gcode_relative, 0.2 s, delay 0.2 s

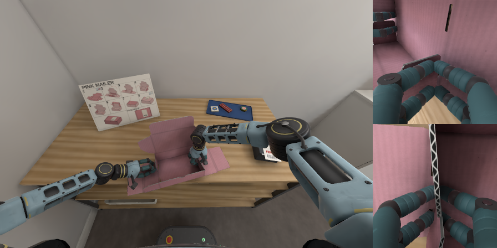R 462 -60 815, -5 -1 -100, -33 94 1, 0, tips 19 -3 128, 19 9 128, -19 6 127, -19 -7 128. L 415 178 832, 37 -72 -59, -27 52 -81, 0, tips 19 5 131, 19 -7 131, -19 -7 131, -19 6 131. Base. Head 0 48. Camera 127 2 1488, 67 0 -74, 0 -100 0

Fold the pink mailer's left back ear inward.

T2 G91 G1 X2.4 Y-14.4 Z1.2 A0.9 B1.1 C1.4 S0.0
T2 M100 (thumb) 0.0 1.0 -0.1
T2 M100 (middle) 0.0 -0.9 -0.2
T2 M100 (ring) 0.0 0.9 -0.1
